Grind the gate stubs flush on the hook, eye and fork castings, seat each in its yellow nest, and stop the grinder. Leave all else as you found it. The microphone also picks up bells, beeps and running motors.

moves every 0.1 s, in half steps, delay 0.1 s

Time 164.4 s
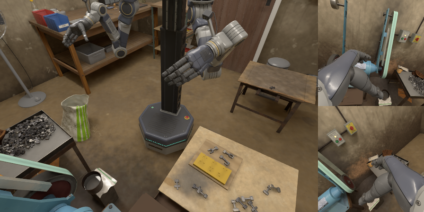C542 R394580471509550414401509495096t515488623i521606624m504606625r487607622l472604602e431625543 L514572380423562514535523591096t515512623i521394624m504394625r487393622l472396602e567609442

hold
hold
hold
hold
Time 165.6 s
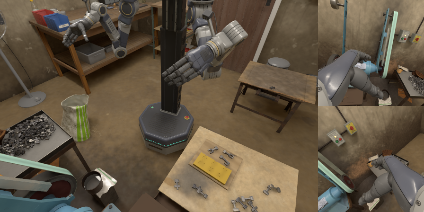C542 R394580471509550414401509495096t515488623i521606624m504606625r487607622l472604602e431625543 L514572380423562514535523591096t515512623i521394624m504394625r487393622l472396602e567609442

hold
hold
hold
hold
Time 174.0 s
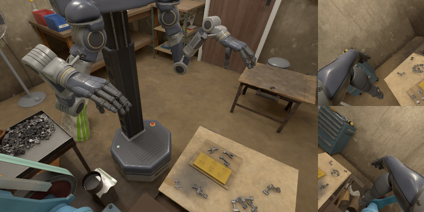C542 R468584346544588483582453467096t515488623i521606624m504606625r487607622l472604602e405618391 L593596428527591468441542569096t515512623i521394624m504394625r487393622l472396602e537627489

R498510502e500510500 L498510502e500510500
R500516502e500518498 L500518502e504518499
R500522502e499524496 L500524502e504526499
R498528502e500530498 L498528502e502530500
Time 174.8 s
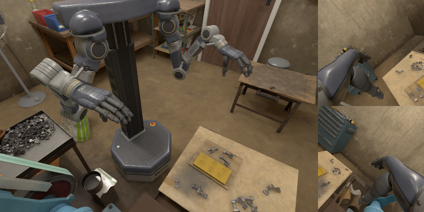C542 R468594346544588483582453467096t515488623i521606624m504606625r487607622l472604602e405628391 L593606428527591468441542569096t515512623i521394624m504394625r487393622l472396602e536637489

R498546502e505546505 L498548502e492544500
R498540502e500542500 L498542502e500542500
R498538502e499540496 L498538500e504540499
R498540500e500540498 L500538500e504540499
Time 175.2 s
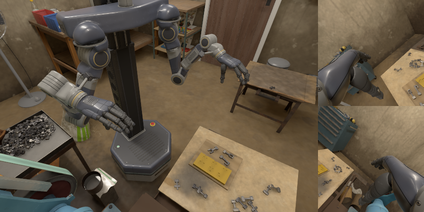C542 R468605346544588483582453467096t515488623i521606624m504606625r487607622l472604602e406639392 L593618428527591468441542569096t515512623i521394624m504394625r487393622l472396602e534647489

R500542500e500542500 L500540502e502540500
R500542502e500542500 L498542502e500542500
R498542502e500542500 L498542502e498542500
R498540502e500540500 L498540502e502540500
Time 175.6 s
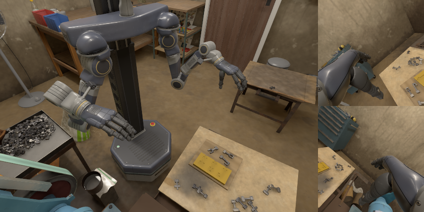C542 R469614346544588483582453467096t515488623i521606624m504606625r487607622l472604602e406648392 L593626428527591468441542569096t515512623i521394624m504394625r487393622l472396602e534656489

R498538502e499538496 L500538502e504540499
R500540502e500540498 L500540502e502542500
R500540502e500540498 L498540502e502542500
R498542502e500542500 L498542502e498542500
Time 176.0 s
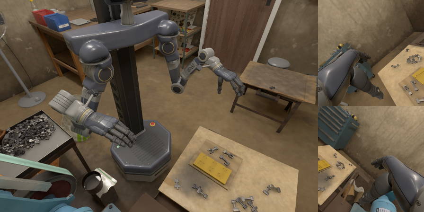C542 R469624346544588483582453467096t515488623i521606624m504606625r487607622l472604602e406657392 L593636428527591468441542569096t515512623i521394624m504394625r487393622l472396602e534665489

R498540502e500542500 L500542502e500542500
R498538502e500540498 L500540502e502540500
R500540502e500542500 L498540500e500540500
R500540502e500542500 L498540500e500540500
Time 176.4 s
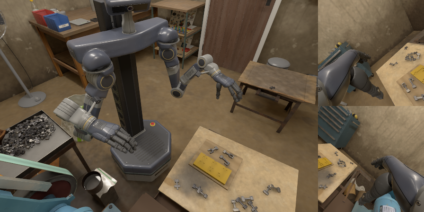C542 R468632346544588483582453467096t515488623i521606624m504606625r487607622l472604602e406666392 L593644428527591468441542569096t515512623i521394624m504394625r487393622l472396602e534674489

R498538502e500540498 L500538502e502540500
R498536502e497538496 L500538502e504540499
R500540500e500540500 L498540502e500542500
R500542500e502542502 L498542502e498542500
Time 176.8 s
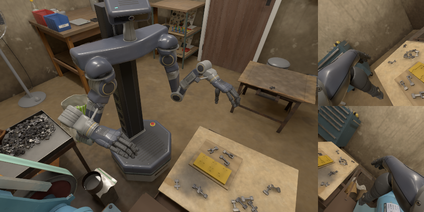C542 R468641346544588483582453467096t515488623i521606624m504606625r487607622l472604602e406675392 L593654428527591468441542569096t515512623i521394624m504394625r487393622l472396602e534683489

R498540502e500540500 L500540502e502540500
R498540502e500540498 L500540500e502540500
R500540502e500540498 L498540500e502540500
R500542502e500542500 L498542502e498542500
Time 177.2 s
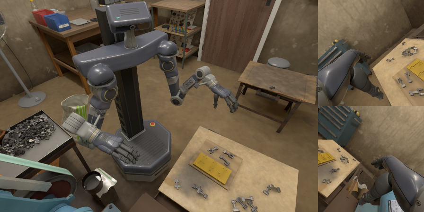C542 R468651346544588483582453467096t515488623i521606624m504606625r487607622l472604602e406684392 L593663428527591468441542569096t515512623i521394624m504394625r487393622l472396602e534692489

R498540502e500542498 L500540502e502542500
R498538500e500542498 L500540502e504542499
R500540500e500542500 L498542502e500542500
R500542502e500542502 L498542502e498542500
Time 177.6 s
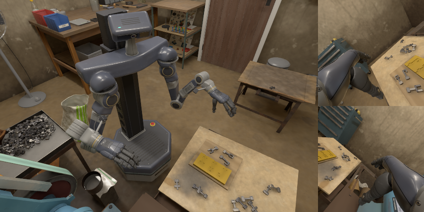C542 R468660346544588483582453467096t515488623i521606624m504606625r487607622l472604602e406693392 L593672428527591468441542569096t515512623i521394624m504394625r487393622l472396602e534701489

R498542502e500542502 L500540500e500542500
R498540502e500540498 L500538500e504540499
R500536500e497538494 L500536502e506540501
R500530502e494534491 L498532502e512538500
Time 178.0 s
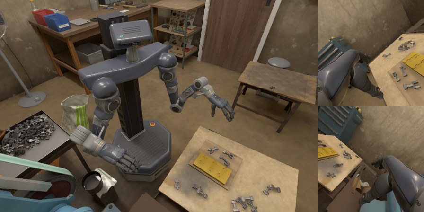C542 R468668346544588483582453467096t515488623i521606624m504606625r487607622l472604602e406702392 L593680428527591468441542569096t515512623i521394624m504394625r487393622l472396602e534710489

R498524502e494530489 L498526502e514532499
R498518502e497520494 L500518500e508522498
R500512500e500512500 L500510500e502512500
hold
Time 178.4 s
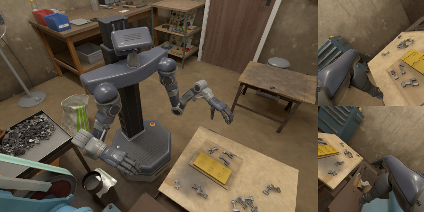C542 R468674346544588483582453467096t515488623i521606624m504606625r487607622l472604602e405708390 L593686428527591468441542569096t515512623i521394624m504394625r487393622l472396602e537717489

hold
hold
hold
hold
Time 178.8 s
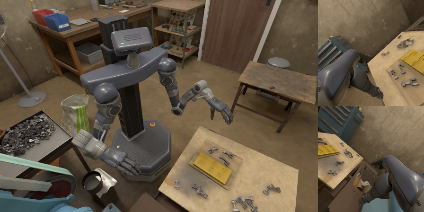C542 R468674346544588483582453467096t515488623i521606624m504606625r487607622l472604602e405709391 L593687428527591468441542569096t515512623i521394624m504394625r487393622l472396602e537718489

hold
hold
hold
hold
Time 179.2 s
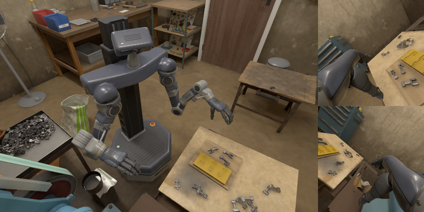C542 R468674346544588483582453467096t515488623i521606624m504606625r487607622l472604602e405709391 L593687428527591468441542569096t515512623i521394624m504394625r487393622l472396602e537718489

hold
hold
hold
hold
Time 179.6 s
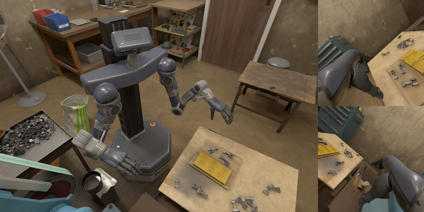C542 R468674346544588483582453467096t515488623i521606624m504606625r487607622l472604602e405709391 L593687428527591468441542569096t515512623i521394624m504394625r487393622l472396602e537718489

hold
hold
hold
hold
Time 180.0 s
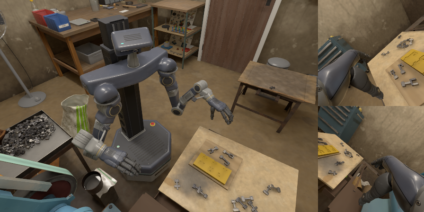C542 R468674346544588483582453467096t515488623i521606624m504606625r487607622l472604602e405709391 L593687428527591468441542569096t515512623i521394624m504394625r487393622l472396602e537718489

hold
hold
hold
hold
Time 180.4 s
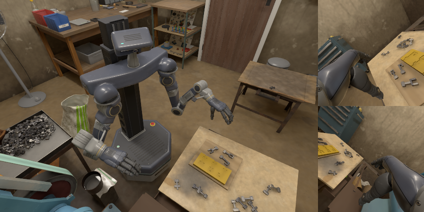C542 R468674346544588483582453467096t515488623i521606624m504606625r487607622l472604602e405709391 L593687428527591468441542569096t515512623i521394624m504394625r487393622l472396602e537718489

hold
hold
hold
hold
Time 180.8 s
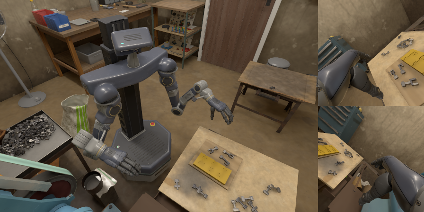C542 R468674346544588483582453467096t515488623i521606624m504606625r487607622l472604602e405709391 L593687428527591468441542569096t515512623i521394624m504394625r487393622l472396602e537718489

Lr500503501
Li501500500m501500500r500525500l501510505
Li502500500m502500500r501555484l504540505
Li502500500r502558458l507562483
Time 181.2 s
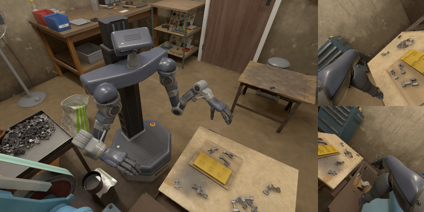C542 R468674346544588483582453467096t515488623i521606624m504606625r487607622l472604602e405709391 L593687428527591468441542569096t515512623i522395624m505394625r487411623l473403606e537718489

Lr502536448l506550456
Lr501511464l503522457
Ll500501478
Lr500499496l500499494
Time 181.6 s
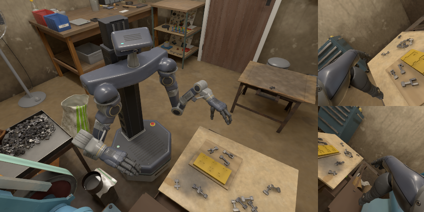C542 R468674346544588483582453467096t515488623i521606624m504606625r487607622l472604602e405709391 L593687428527591468441542569096t515512623i523394624m506394625r490460569l479462565e537718489

Ll501500498
Ri499500500m500495500r500499500 Ll501500498
Ri497500500m500471496r500482501l500495503
Ri496500500m501447477r501452490l503467506 Ll500500498
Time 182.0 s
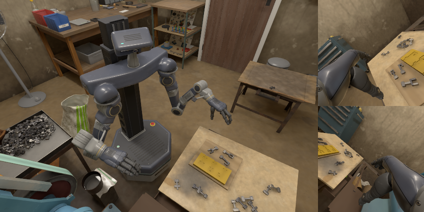C542 R468674346544588483582453467096t515488623i520606624m504602625r487605622l472604602e405709391 L593687428527591468441542569096t515512623i523394624m506394625r490459566l479461562e537718489

Ri495500500m502449460r502439461l507440489
Rm502471456r502458450l507444459
Rl502473455
Rm500499490r501498482l501496474
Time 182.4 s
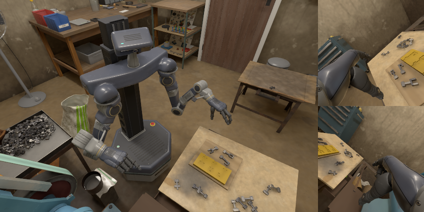C542 R468674346544588483582453467072t515488623i515605624m506545586r489542585l478542589e405709391 L593687428527591468441542569096t515512623i523394624m506394625r490459566l479461560e537718489

Rm500499497l500501491
R500500502t500501500i500496501r500500495l501501496 Lt500498501i500503501m500502500
R527510513503508504500t500510502i500484502 Lt500490501i500513501m500510500
R564526526507518507500t500514501i500483501 Lt500489501i500514501m500512500
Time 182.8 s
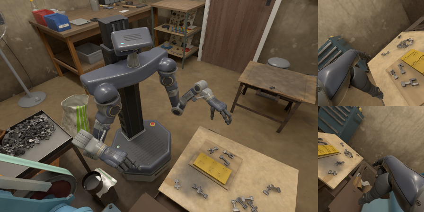C542 R469675346543588483582453466069t515489623i515602624m506543574r490540567l479539561e405709391 L593687428527591468441542569096t515511623i523397625m506395625r490459566l479461560e537718489

R586534534510526508500t500514500i500487500l500500499 L500500502t500487501i501511500m500512500
R591534537510528508500t500511500i500489500 Lt500488500i501510500m500512500
R591534537510526508500t500513500i500487500 Lt500488500i500511500m500512500
R590534535509526506500t500514500i500488500 Lt500489500i500511500m500512500
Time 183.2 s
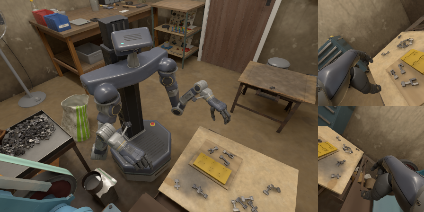C542 R487683353534592483577462448042t515506624i515582625m506543574r490540566l479539560e413712390 L593687428527591468441542569066t515494625i524414626m506412625r490459566l479461560e537718489

R589536536509528506500t500511500i500488500e552492453 Lt500489500i500511500m501512500
R589536538510528508500t500509500i500489500e564482443 Lt500490500i500507500m501512500
R590534535510526508500t500509500i500495500e581478443 Lt500491500i500506500m500505500
R590534535509526506500t500510500i500496500e593476453 Lt500497500m500504500
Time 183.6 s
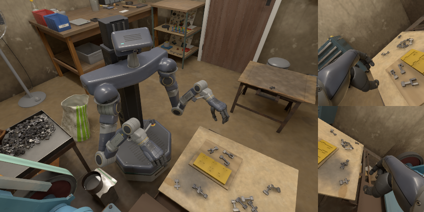C542 R506691361525596484567471431020t515520624i515567626m506543574r490540566l479539559e425710380 L593687428527591468441542569039t515481625i524426626m507427625r490459566l479461560e537718489

R590536535510528508500t500503499i500494499e601476464 Lm500501500
R590534535510528508500t500499500i500499500e603474476 Lt500495499i500504499m500505499r500500499l500499499
R590534535510526508500t500503499i500496499e602472490 Lt500498500i500501500m500501500
R589536536509526506500t501514497i502488497m500500498r500500498l500500498e598472503
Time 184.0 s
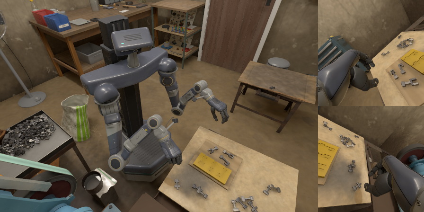C542 R526699368515598487553481417013t515525624i515564625m506543574r490540566l479539559e446704372 L593687428527591468441542569031t515476624i524431625m506431625r490459566l478461560e537718489

R589536536509526506500t500503500i500501500m500501500r500500501l500499500
R589536536510526508500m500500501r500500501l500500501 Lm500499500r500500501
R589536536512526508500
R588536534511526506500
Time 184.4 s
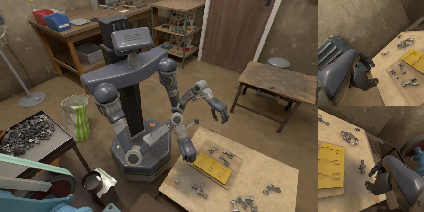C542 R545707376507599492536490407008t515530624i516563625m506544574r490540566l478539560e468698375 L593687428527591468441542569032t515477625i524430626m507430625r490459566l478461559e537718489

R588536534511526506500
R588536532510526508500
R561524523507518505500
R524510510
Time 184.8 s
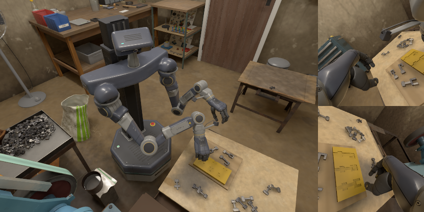C542 R564715383499600499517499401010t515529624i515564625m506543575r490540566l478539560e487690386 L593687428527591468441542569032t515477625i524430626m507430625r490459566l478461559e537718489

hold
R498498498
hold
hold
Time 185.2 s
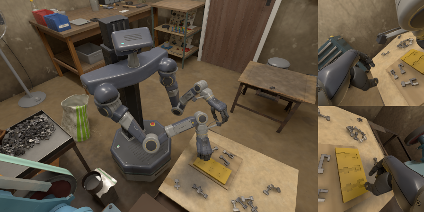C542 R565716384500600500516500401010t515529624i515564625m506543575r490540566l478539560e490688388 L593687428527591468441542569032t515477625i524430626m507430625r490459566l478461559e537718489

hold
R498498498
L498498498
hold
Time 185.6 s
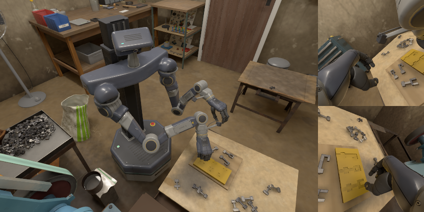C542 R565715383500600500516500401010t515529624i515564625m506543575r490540566l478539560e490688388 L593687428527591468441542569032t515477625i524430626m507430625r490459566l478461559e537718489

hold
hold
B500500504
B500500513
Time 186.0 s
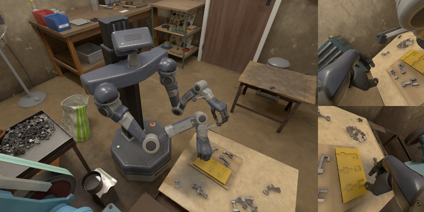C542 R565715383500600500516500401010t515529624i515564625m506543575r490540566l478539560e490688388 L593687428527591468441542569032t515477625i524430626m507430625r490459566l478461559e537718489

B500500526
B500500539
B500500551
B500500560
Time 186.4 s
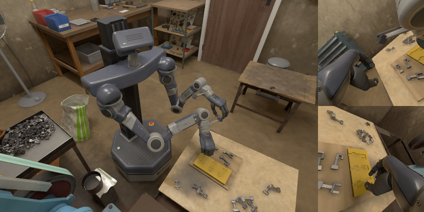C542 R573715393500600500525500403010t515529624i515564625m506543575r490540566l478539560e495688390 L596687440530591470435542564032t515477625i524430626m507430625r490459566l478461559e535718494

B500500567
B500500572
B500500575
B500500575
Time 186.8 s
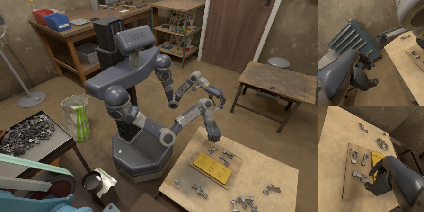C542 R586715418500600500544500410010t515529624i515564625m506543575r490540566l478539560e510688398 L599687468535591477423542549032t515477625i524430626m507430625r490459566l478461559e528718508

B500500572
B500500567
B500500561
B500500552
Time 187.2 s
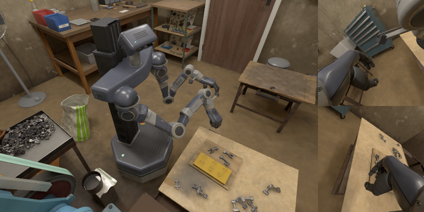C542 R593715445500600500562500422010t515529624i515564625m506543575r490540566l478539560e524688410 L596687497539591485415542531032t515477625i524430626m507430625r490459566l478461559e518718521

B500500541
B500500528
B500500515
hold
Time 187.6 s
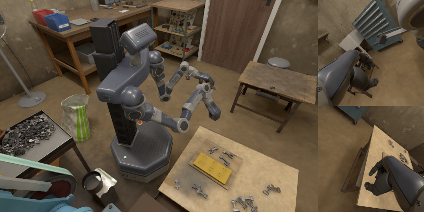C542 R595715460500600500571500429010t515529624i515564625m506543575r490540566l478539560e531688419 L592687512541591489412542522032t515477625i524430626m507430625r490459566l478461559e510718528

hold
hold
hold
hold
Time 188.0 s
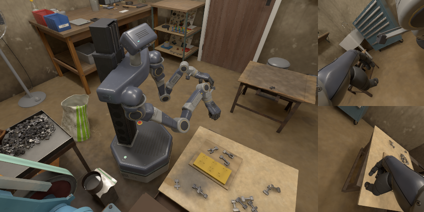C542 R595715460500600500571500429010t515529624i515564625m506543575r490540566l478539560e531688419 L592687512541591490412542522032t515477625i524430626m507430625r490459566l478461559e510718529

R492502461500508500500
R487504421500516500500
R485506403500518500500
R485506405500518500500
